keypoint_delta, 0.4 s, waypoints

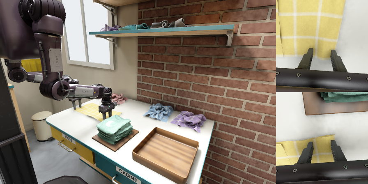R -212 512 892, 0 100 0, -56 0 -83, 41. L -508 512 1092, 0 100 0, -56 0 -83, 41. Base. Camera 530, 0 32 95, 100 -1 0

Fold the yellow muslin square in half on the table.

R500505499 L499504499 B500500500
